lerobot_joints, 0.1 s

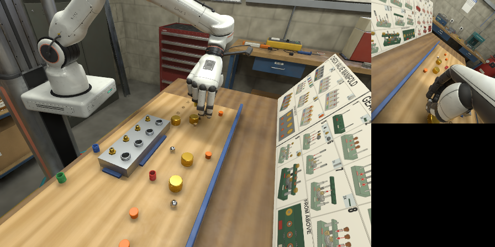R joints -2 39 75 -65 96 87, 698 -109 89, 1 -1 -100, -22 -97 0, 6, tips 21 53 176, 34 81 178, 9 79 177, -14 60 79, -31 60 72. Torso joints 514. Base. Camera 694 -722 454, -10 81 -58, 99 16 6
{"j1.pos": -2.4, "j2.pos": 38.7, "j3.pos": 74.5, "j4.pos": -65.4, "j5.pos": 96.0, "j6.pos": 87.2, "grip.pos": 4, "thumb_x.pos": 21.0, "thumb_y.pos": 52.7, "thumb_z.pos": 176.2, "index_x.pos": 33.9, "index_y.pos": 81.3, "index_z.pos": 178.1, "middle_x.pos": 8.5, "middle_y.pos": 78.9, "middle_z.pos": 177.1, "ring_x.pos": -14.1, "ring_y.pos": 60.1, "ring_z.pos": 79.4, "little_x.pos": -31.3, "little_y.pos": 59.7, "little_z.pos": 72.1, "t1.pos": 513.7, "forward.pos": 0.0, "left.pos": 0.0, "turn_left.pos": 0.0}

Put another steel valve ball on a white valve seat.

{"j1.pos": 0.1, "j2.pos": 32.0, "j3.pos": 84.9, "j4.pos": -64.7, "j5.pos": 91.1, "j6.pos": 89.6, "grip.pos": 0, "thumb_x.pos": 22.1, "thumb_y.pos": 62.7, "thumb_z.pos": 173.3, "index_x.pos": 32.3, "index_y.pos": 74.3, "index_z.pos": 175.9, "middle_x.pos": 8.1, "middle_y.pos": 75.9, "middle_z.pos": 176.2, "ring_x.pos": -14.3, "ring_y.pos": 60.5, "ring_z.pos": 79.2, "little_x.pos": -30.7, "little_y.pos": 59.7, "little_z.pos": 71.9, "t1.pos": 513.8, "forward.pos": 0.0, "left.pos": 0.0, "turn_left.pos": 0.0}
